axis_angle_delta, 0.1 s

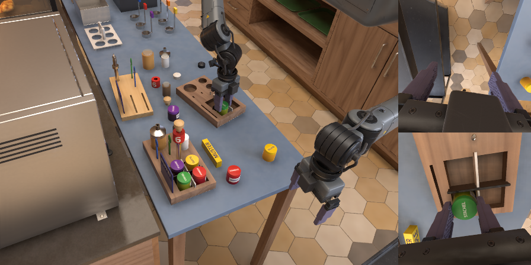R 225 -218 63, 0 1 -100, -94 -35 0, 42. L 255 298 179, 0 0 -100, 0 -100 0, 94. Base. Camera 698 591 851, -30 -64 -71, -92 38 5

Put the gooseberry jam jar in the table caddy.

right position: -0.1 -0.1 -0.1; rotation: -0.73 0.68 0.05 0.1; gripper: 5.2
left position: 0.0 0.0 0.0
base: 0.0 0.0 0.0
